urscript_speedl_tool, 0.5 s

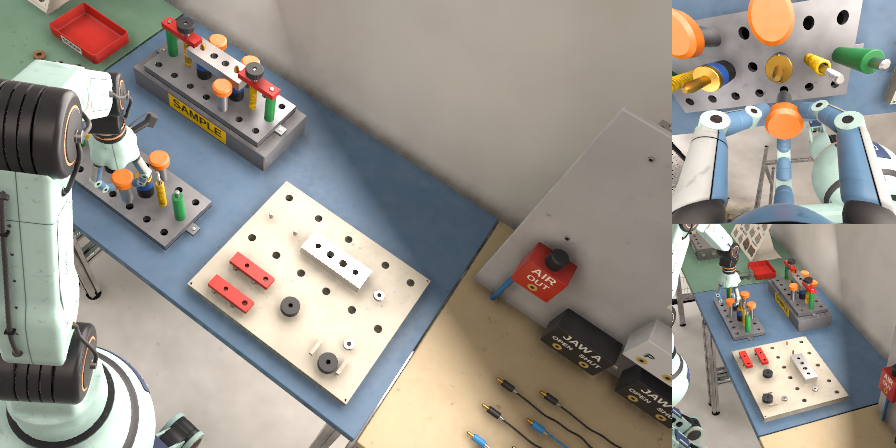R -275 1041 670, 0 100 -1, 30 0 -95, 37, tips 0 -26 146, 23 13 146, -24 13 146. Base. Camera 1149, 14 86 50, 99 -16 0

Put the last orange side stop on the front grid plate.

speedl(in_tool([0.000, 0.002, 0.021, 0.01, -0.01, 0.00]), a=5)
rq_move(215)
set_thumb([0.000, 0.000, 0.000])
set_index([-0.003, 0.001, -0.001])
set_middle([0.000, 0.000, 0.000])
set_base([0.000, 0.000, 0.000])
